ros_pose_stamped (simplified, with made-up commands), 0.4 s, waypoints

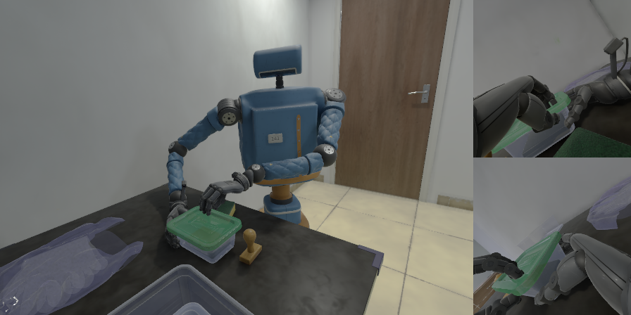R 458 -422 36, 63 75 -18, 77 -63 7, 96, tips 17 -6 124, 30 117 116, 6 111 122, -18 109 119. L 423 -366 76, 30 -59 -75, -48 58 -65, 15, tips 17 -34 123, 25 -66 124, 6 -66 124, -14 -65 121. Camera 1093 -287 442, -96 5 -28, 8 99 -9
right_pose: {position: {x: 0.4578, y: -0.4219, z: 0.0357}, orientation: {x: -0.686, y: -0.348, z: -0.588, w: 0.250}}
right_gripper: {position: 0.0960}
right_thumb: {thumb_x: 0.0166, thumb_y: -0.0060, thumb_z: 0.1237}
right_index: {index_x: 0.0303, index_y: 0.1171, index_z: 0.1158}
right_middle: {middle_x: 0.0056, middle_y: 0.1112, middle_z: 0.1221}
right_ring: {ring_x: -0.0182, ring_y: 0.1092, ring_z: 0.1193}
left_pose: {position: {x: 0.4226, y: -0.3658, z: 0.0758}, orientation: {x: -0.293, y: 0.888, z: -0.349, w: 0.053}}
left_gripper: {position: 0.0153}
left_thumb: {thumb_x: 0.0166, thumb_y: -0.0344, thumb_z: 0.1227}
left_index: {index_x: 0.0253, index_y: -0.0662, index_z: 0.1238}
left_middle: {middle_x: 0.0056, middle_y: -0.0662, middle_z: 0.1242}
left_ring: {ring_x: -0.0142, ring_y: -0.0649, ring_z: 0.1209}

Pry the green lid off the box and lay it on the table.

right_pose: {position: {x: 0.4577, y: -0.4216, z: 0.0324}, orientation: {x: -0.689, y: -0.351, z: -0.587, w: 0.241}}
right_gripper: {position: 0.0886}
right_thumb: {thumb_x: 0.0173, thumb_y: 0.0177, thumb_z: 0.1265}
right_index: {index_x: 0.0301, index_y: 0.1070, index_z: 0.1199}
right_middle: {middle_x: 0.0056, middle_y: 0.1023, middle_z: 0.1238}
right_ring: {ring_x: -0.0183, ring_y: 0.1070, ring_z: 0.1201}
left_pose: {position: {x: 0.4197, y: -0.3646, z: 0.0832}, orientation: {x: -0.295, y: 0.890, z: -0.345, w: 0.048}}
left_gripper: {position: 0.0003}
left_thumb: {thumb_x: 0.0206, thumb_y: -0.0592, thumb_z: 0.1119}
left_index: {index_x: 0.0243, index_y: -0.0543, index_z: 0.1200}
left_middle: {middle_x: 0.0056, middle_y: -0.0579, middle_z: 0.1217}
left_ring: {ring_x: -0.0142, ring_y: -0.0612, ring_z: 0.1199}
